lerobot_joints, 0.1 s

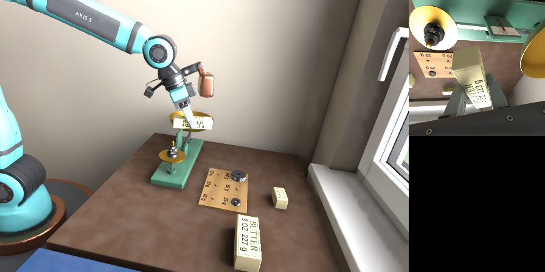R joints -29 -11 121 3 43 -7, 551 282 173, 38 25 -89, -57 82 -1, 32. Camera 887 -355 435, -38 84 -39, 89 45 9
{"j1.pos": -29.1, "j2.pos": -10.8, "j3.pos": 121.2, "j4.pos": 2.8, "j5.pos": 42.7, "j6.pos": -7.3, "grip.pos": 29}

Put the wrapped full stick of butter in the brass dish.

{"j1.pos": -36.1, "j2.pos": -10.7, "j3.pos": 120.8, "j4.pos": 1.5, "j5.pos": 42.5, "j6.pos": -3.4, "grip.pos": 28}
